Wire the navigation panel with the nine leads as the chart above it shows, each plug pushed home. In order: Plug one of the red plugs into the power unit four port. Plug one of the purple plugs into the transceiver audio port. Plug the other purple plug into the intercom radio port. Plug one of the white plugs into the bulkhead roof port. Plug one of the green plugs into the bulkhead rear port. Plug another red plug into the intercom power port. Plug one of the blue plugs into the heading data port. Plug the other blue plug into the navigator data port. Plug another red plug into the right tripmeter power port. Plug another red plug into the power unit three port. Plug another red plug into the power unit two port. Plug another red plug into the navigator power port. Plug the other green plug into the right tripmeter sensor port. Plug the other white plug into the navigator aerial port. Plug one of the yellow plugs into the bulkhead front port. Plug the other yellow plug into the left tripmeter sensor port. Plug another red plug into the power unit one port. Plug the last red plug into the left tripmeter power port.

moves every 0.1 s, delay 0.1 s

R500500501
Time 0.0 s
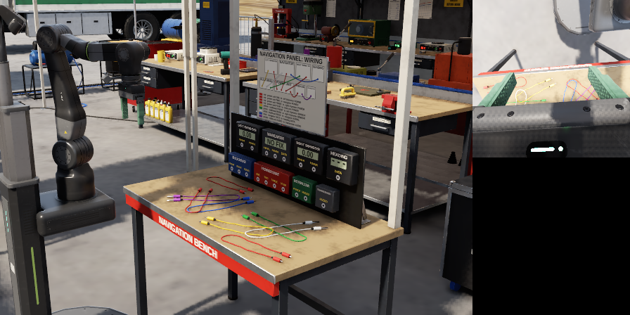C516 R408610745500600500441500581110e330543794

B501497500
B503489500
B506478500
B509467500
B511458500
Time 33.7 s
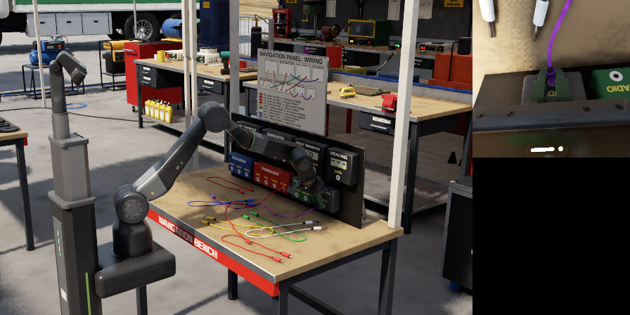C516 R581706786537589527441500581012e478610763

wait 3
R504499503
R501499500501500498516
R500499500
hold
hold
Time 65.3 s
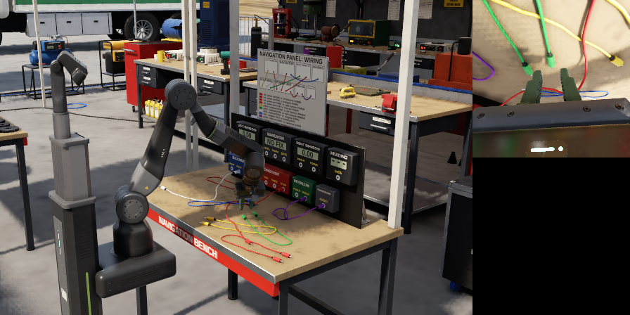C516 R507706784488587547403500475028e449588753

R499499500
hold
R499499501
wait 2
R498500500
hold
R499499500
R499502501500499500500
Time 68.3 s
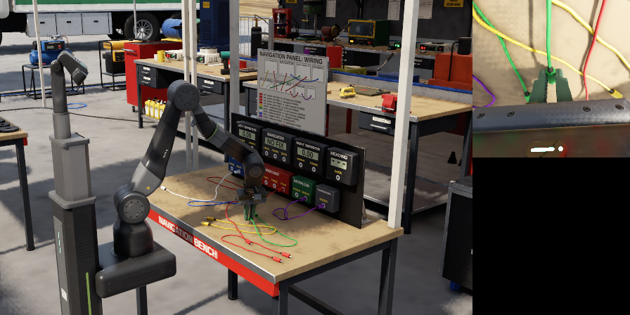C516 R510713774494598518405500470012e451589757

R512451486498507499500
R515441488509512502500
R518434489515515503500
R520431490518516502500
R521430490518517501500
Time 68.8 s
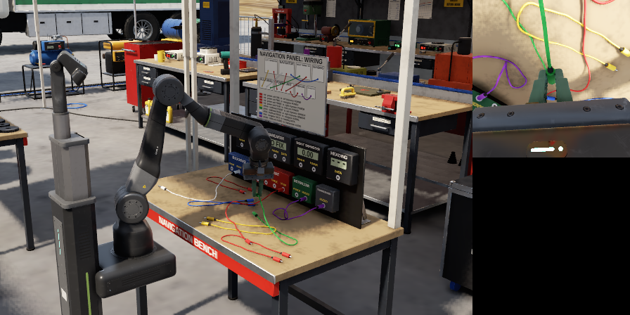C516 R519683767498597526401501489012e439583750

R522429490518517501500
R522429490519517499500
R522428490519517498500
R520427491518518496500
R517426493517518495500
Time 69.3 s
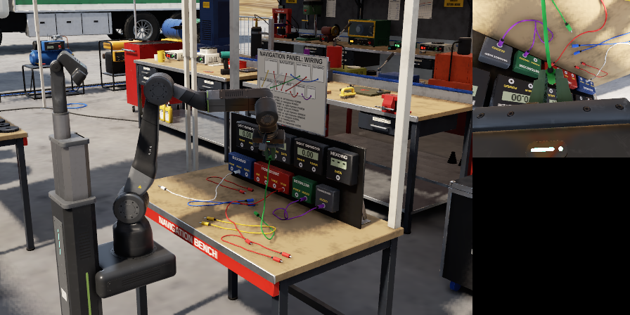C516 R531645761512582555402500521012e432581741

R514425495515517495500
R511425496511517496500
R509425497508518496500
R508425497506518496500
R509425496506517496500
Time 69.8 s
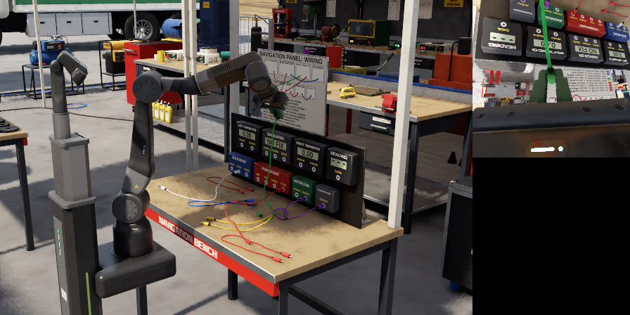C516 R538605758538567563415500552012e424579739

R510426495506517496500
R510428495505517495500
R509430495504517495500
R507441496504515495500
R505459498503510496500
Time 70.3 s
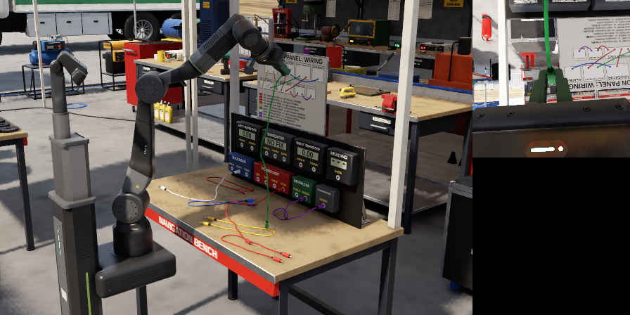C516 R542566755561559553435500576012e426579740

R503476499502505498500
hold
R500498500500501500500
hold
hold
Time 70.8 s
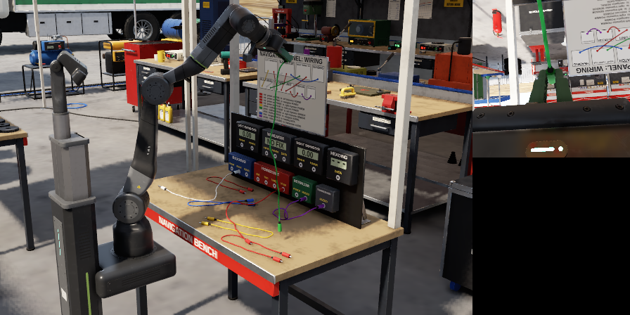C516 R544558755567556550441500580012e431580740

R499500501
hold
hold
hold
hold
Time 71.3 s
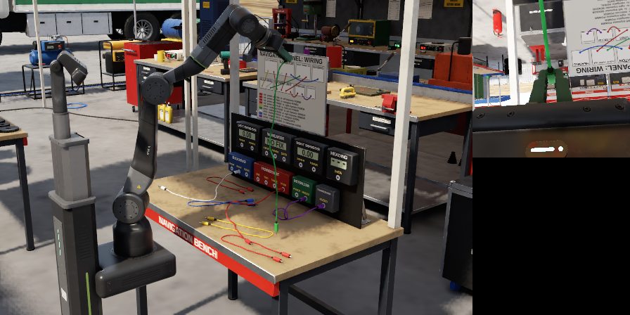C516 R544558755567556549441500580012e431580740

hold
hold
R493499507
R486499516499500500500
R477499525498500501500
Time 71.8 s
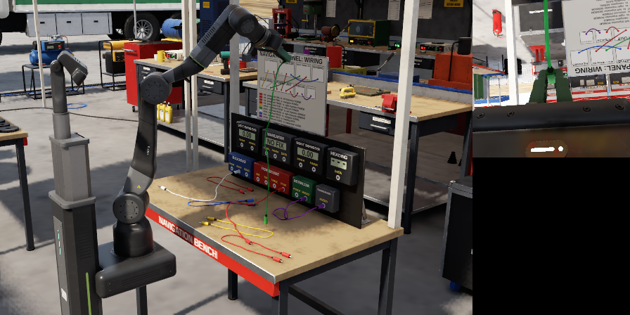C516 R542558757567556549441500580012e429580740

R472500531498500502500
R470500534499500502500
R470500535499500502500
R468500537499500502500
R466500539498499502500
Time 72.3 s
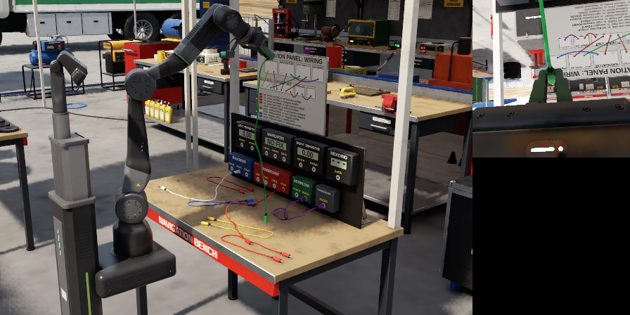C516 R528558774565559547441500581012e415578743

R465499540498499502500
R466499540498500503500
R468500538
R470501535499499502500
R471504534499499502500
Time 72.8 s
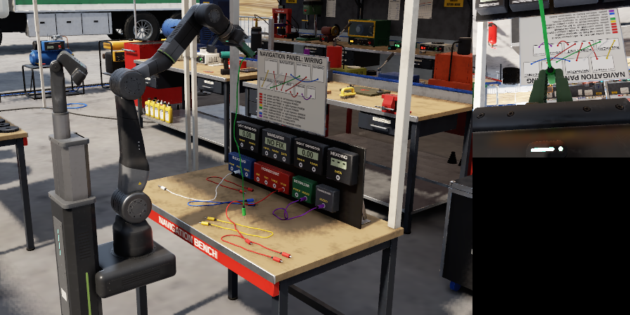C516 R510558795563563545441501581012e405577742

R472508533499500502500
R473513531499500502500
R476516527499499502500
R483516520
R489513513500500501500
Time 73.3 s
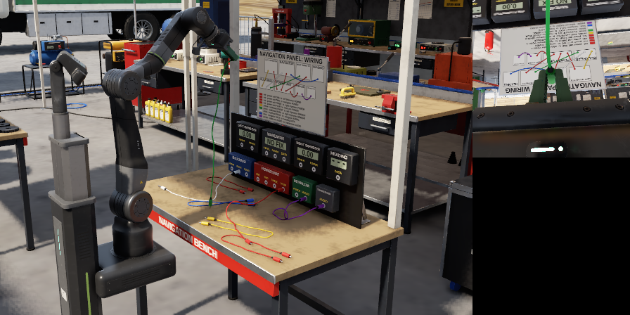C516 R496564811560566544440501580012e401577738

R493508506
R494503501
R492502498
R490502498
R489502498
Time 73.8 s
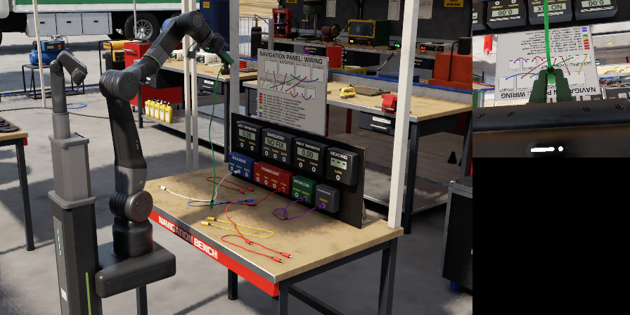C516 R492568813560567544441500581012e399577735

R488503498499500501500
R483508497497500504500
R478516496495500507500
R470527495494499509500
R461536494493499510500
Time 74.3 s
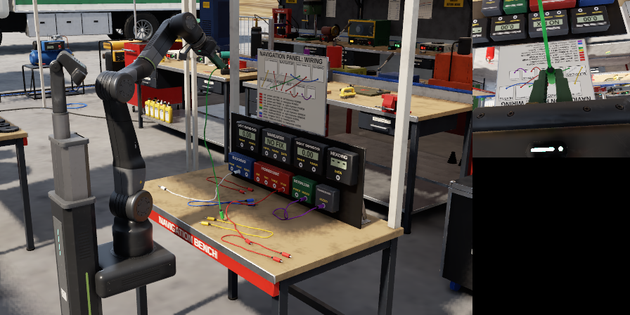C516 R483573812555573541441500581012e397577730

R451542494492500510500
R445546497492500511500
R445549504492500511500
R448552512493500510500
R456554525
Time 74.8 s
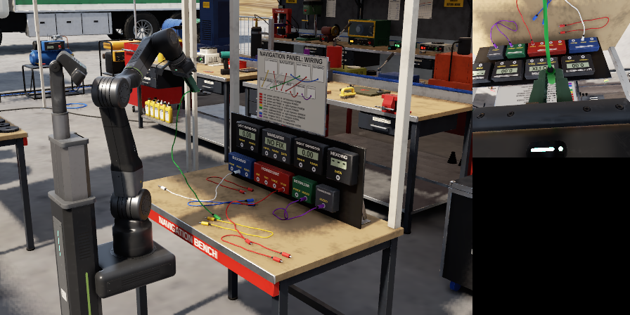C516 R456597811541586530441501581012e397580716

R465553536501499500500
R478552546503499497500
R489551552504500496500
R504551555504500496500
R517550553504499496500
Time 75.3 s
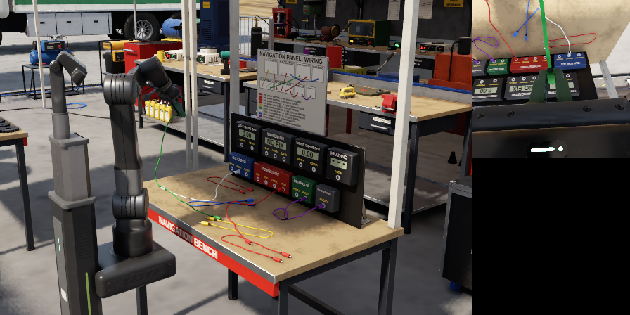C516 R442625833544585531441501581012e403578722

R529550548504499496500
R538550542504500496500
R544552536502500498500
R546553531500500501500
R547554527499500503500
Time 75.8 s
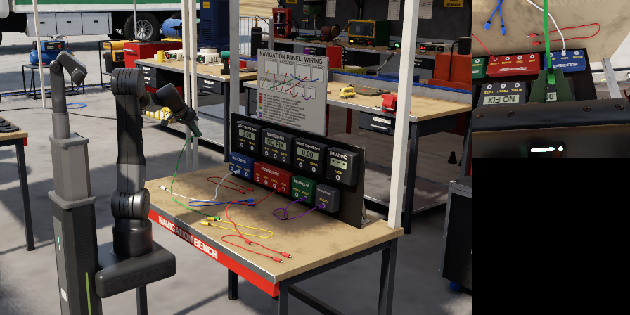C516 R460653856547581534440501580012e404577750

R546554526499500503500
R542555525498500502500
R538556524498500502500
R535555523499500502500
R534552522499500502500
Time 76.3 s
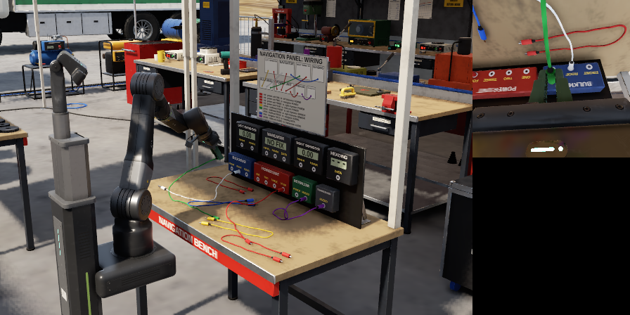C516 R481683869543585531440501580012e416585780

R533545522499500502500
R532537522
R529527519
R524519515
R516512510
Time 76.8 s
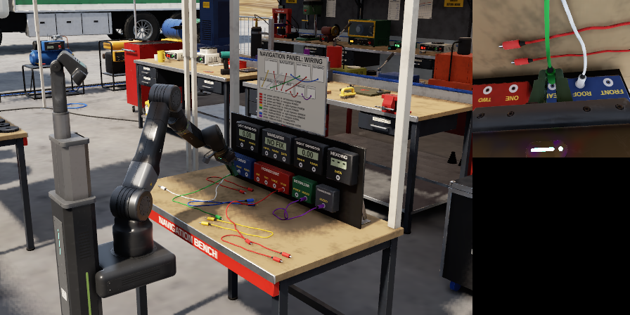C516 R497703881541586530440501580012e429599800

R510507506
R505503502
hold
hold
hold
hold
